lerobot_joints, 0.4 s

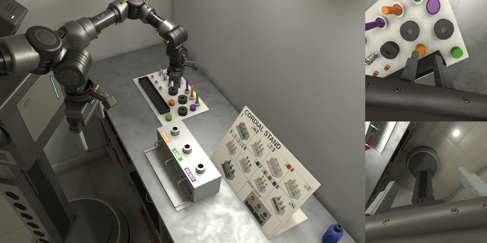R joints 162 17 -125 116 -48 57 -171, 381 -140 510, 0 0 -100, 0 -100 0, 110. L joints 106 63 -127 96 -67 5 118, 465 514 132, 0 0 -100, -6 -100 0, 28. Torso joints 846. Base. Camera 752 -681 1171, -15 68 -72, 98 21 0
{"right_j1.pos": 162.3, "right_j2.pos": 16.8, "right_j3.pos": -125.4, "right_j4.pos": 116.2, "right_j5.pos": -48.5, "right_j6.pos": 57.1, "right_j7.pos": -170.9, "right_grip.pos": 100, "left_j1.pos": 106.0, "left_j2.pos": 63.3, "left_j3.pos": -127.0, "left_j4.pos": 96.1, "left_j5.pos": -66.8, "left_j6.pos": 5.0, "left_j7.pos": 118.0, "left_grip.pos": 25, "t1.pos": 846.2, "forward.pos": 0.0, "left.pos": 0.0, "turn_left.pos": 0.0}

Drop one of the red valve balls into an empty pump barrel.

{"right_j1.pos": 162.2, "right_j2.pos": 16.9, "right_j3.pos": -125.4, "right_j4.pos": 116.5, "right_j5.pos": -48.4, "right_j6.pos": 56.8, "right_j7.pos": -170.8, "right_grip.pos": 100, "left_j1.pos": 99.4, "left_j2.pos": 76.7, "left_j3.pos": -122.7, "left_j4.pos": 94.4, "left_j5.pos": -66.6, "left_j6.pos": 0.3, "left_j7.pos": 115.1, "left_grip.pos": 25, "t1.pos": 847.7, "forward.pos": 0.1, "left.pos": 0.0, "turn_left.pos": 0.0}
